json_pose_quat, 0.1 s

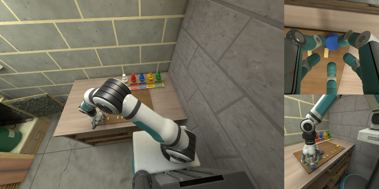R 349 505 71, 0 -1 -100, 74 68 -1, 43, tips 0 -30 146, 28 -9 147, 17 24 147, -17 24 146, -28 -9 146. Base. Head -7 54. Camera 13 182 876, 58 -7 -81, -12 -99 0
{"arm": {"position": [0.349, 0.505, 0.071], "rotation": [0.001, 0.402, 0.916, -0.005], "gripper": 0.043, "thumb": [0.000, -0.030, 0.146], "index": [0.028, -0.009, 0.147], "middle": [0.017, 0.024, 0.147], "ring": [-0.017, 0.024, 0.146], "little": [-0.028, -0.009, 0.146]}, "base": [0.000, 0.000, 0.000], "head": [-0.120, 0.948]}

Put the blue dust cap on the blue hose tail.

{"arm": {"position": [0.349, 0.507, 0.071], "rotation": [0.000, 0.402, 0.916, -0.001], "thumb": [0.000, -0.029, 0.146]}}
